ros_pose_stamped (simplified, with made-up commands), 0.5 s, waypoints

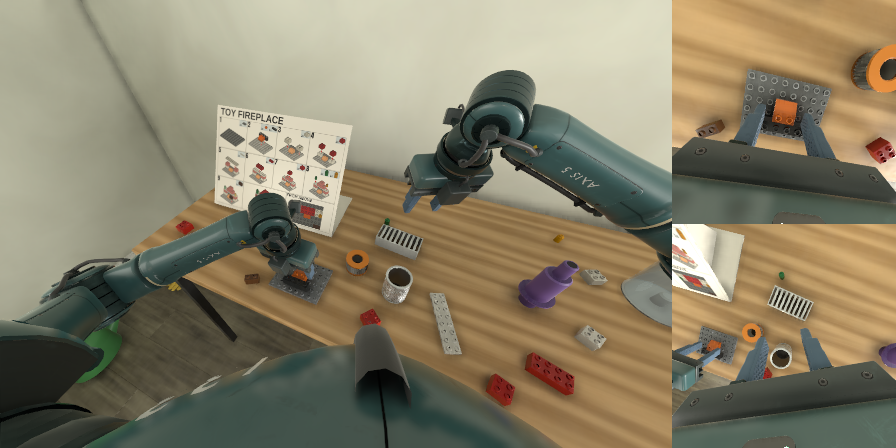R 468 -105 212, 33 10 -94, 26 -97 -1, 46. L 400 141 44, 20 -6 -98, -26 -97 0, 51. Base. Camera 110 11 500, 70 10 -71, 14 -99 0
right_pose: {position: {x: 0.4681, y: -0.1047, z: 0.2123}, orientation: {x: -0.976, y: -0.128, z: -0.175, w: 0.030}}
right_gripper: {position: 0.0457}
left_pose: {position: {x: 0.4004, y: 0.1407, z: 0.0438}, orientation: {x: 0.986, y: -0.130, z: 0.102, w: 0.014}}
left_gripper: {position: 0.0506}
base: {forward: 0.0000, left: 0.0000, turn_left: 0.000}

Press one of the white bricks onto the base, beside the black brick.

right_pose: {position: {x: 0.5123, y: -0.2217, z: 0.1828}, orientation: {x: -0.984, y: 0.075, z: -0.160, w: 0.014}}
right_gripper: {position: 0.0496}
left_pose: {position: {x: 0.4350, y: 0.2578, z: 0.0856}, orientation: {x: 0.978, y: -0.152, z: 0.140, w: -0.019}}
